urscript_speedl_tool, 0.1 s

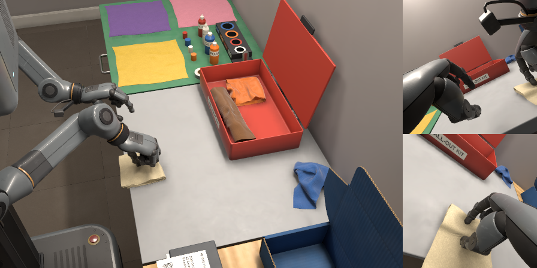R -156 953 807, 0 100 0, 100 0 6, 13, tips 17 27 123, 25 69 125, 6 44 74, -13 40 65. L -228 897 957, 67 74 -10, -74 64 -18, 20, tips 17 -21 124, 26 -72 125, 6 -44 75, -13 -40 66. Base. Camera 971, 0 72 69, 100 -1 0

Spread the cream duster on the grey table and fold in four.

speedl(in_tool([-0.004, -0.033, 0.000, 0.00, 0.00, 0.00]), a=5) # right
rq_move(221) # right
set_thumb([0.000, 0.000, 0.000]) # right
set_index([0.000, 0.000, 0.000]) # right
set_middle([0.000, 0.000, 0.000]) # right
set_ring([0.000, 0.000, 0.000]) # right
speedl(in_tool([0.000, 0.000, 0.000, 0.00, 0.00, 0.00]), a=5) # left
rq_move(202) # left
set_thumb([0.000, 0.000, 0.000]) # left
set_index([0.000, 0.000, 0.000]) # left
set_middle([0.000, 0.000, 0.000]) # left
set_ring([0.000, 0.000, 0.000]) # left
set_base([0.000, 0.000, 0.00])
